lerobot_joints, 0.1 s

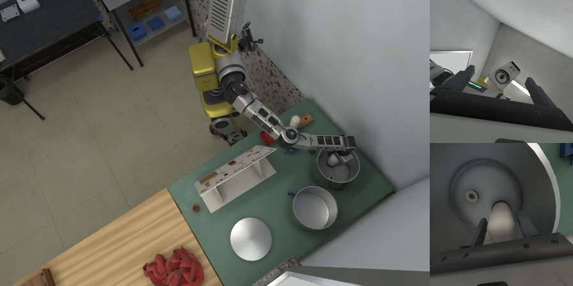R joints 65 55 -76 47 -95 75 154, 491 -521 79, 0 0 -100, -29 96 0, 62. L joints -31 -3 7 128 -28 82 3, 219 149 366, 10 -47 88, -10 87 47, 110. Torso joints 463. Base. Camera -82 -913 1525, -1 40 -92, 97 -20 -10
{"right_j1.pos": 65.0, "right_j2.pos": 55.4, "right_j3.pos": -76.1, "right_j4.pos": 46.8, "right_j5.pos": -95.3, "right_j6.pos": 75.4, "right_j7.pos": 153.6, "right_grip.pos": 56, "left_j1.pos": -31.5, "left_j2.pos": -2.9, "left_j3.pos": 6.7, "left_j4.pos": 127.8, "left_j5.pos": -27.5, "left_j6.pos": 82.2, "left_j7.pos": 3.2, "left_grip.pos": 100, "t1.pos": 462.7, "forward.pos": 0.0, "left.pos": 0.0, "turn_left.pos": 0.0}

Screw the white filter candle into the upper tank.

{"right_j1.pos": 64.9, "right_j2.pos": 55.8, "right_j3.pos": -76.3, "right_j4.pos": 47.8, "right_j5.pos": -95.7, "right_j6.pos": 75.1, "right_j7.pos": 153.4, "right_grip.pos": 57, "left_j1.pos": -31.5, "left_j2.pos": -2.9, "left_j3.pos": 6.7, "left_j4.pos": 127.8, "left_j5.pos": -27.5, "left_j6.pos": 82.2, "left_j7.pos": 3.2, "left_grip.pos": 100, "t1.pos": 462.7, "forward.pos": -0.1, "left.pos": 0.0, "turn_left.pos": 0.0}
